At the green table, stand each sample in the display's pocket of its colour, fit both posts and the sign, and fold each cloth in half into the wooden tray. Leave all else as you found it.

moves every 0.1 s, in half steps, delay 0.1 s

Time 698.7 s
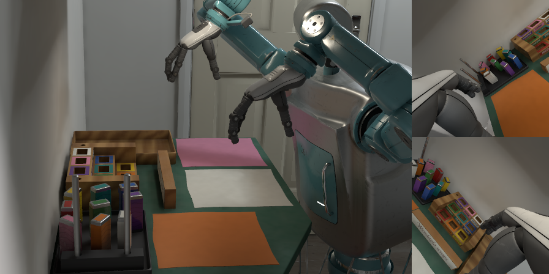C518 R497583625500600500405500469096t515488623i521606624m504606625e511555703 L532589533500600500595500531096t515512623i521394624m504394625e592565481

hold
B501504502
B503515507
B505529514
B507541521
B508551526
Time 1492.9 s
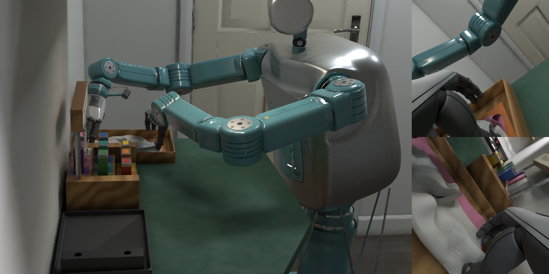C518 R422644664476597494508496400048t515517625i521583625m504578625e482612735 L469640672486591538531540414066t515494624i521413625m504412625e525608576

L504500495e503498493
L505500493e504500491
Rt500499500 L504500491e505500489
L505500489e507500490
L506502492e507500490
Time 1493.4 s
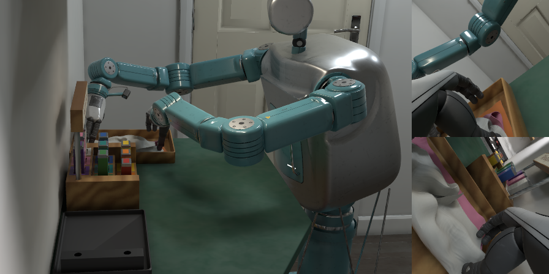C518 R422644664476597494508496400048t515517625i521582625m504578625e482613735 L470640670486591538531540414066t515494624i521413625m504412625e526607574

L505502493
hold
L501500498
hold
hold
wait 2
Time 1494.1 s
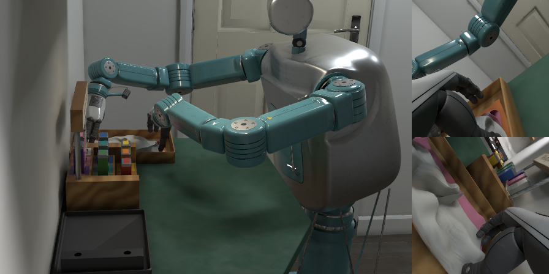C518 R422644664476597494508496400049t515516625i521582625m504578625e482613735 L471640668486591538531540414066t515493624i521413625m504412625e527607572

R499502502 L501500498
L502502496498502499500t500501501
L502502494
L503500493498504499500
L505502489497504497500
L505502489496504498500
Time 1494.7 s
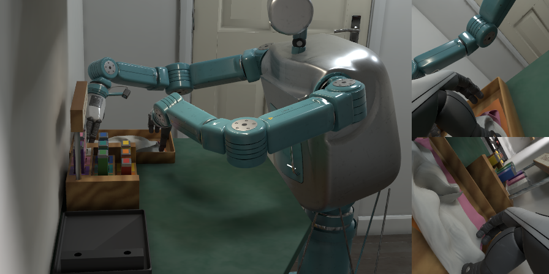C518 R422644664476597494508496400049t515516625i521582625m504578625e482612735 L472640667487592537529539413066t515493625i521413625m504412625e527607572

L504502491496504498500
L506502492496504498500t500502499
L504502491496504498500
L503502493496504498500
L502502496
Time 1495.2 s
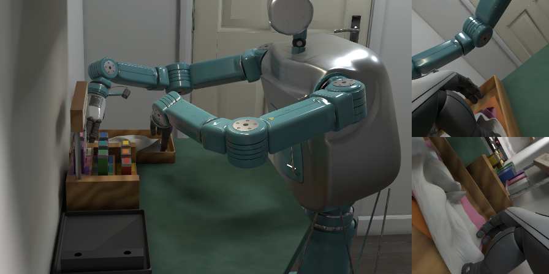C518 R422644664476597494508496400049t515516625i521582625m504578625e482612735 L473640664490594534527535410066t515494624i521413625m504412625e528607571

L503500499498502499500
hold
hold
Lt501500500
hold
Lt500499500
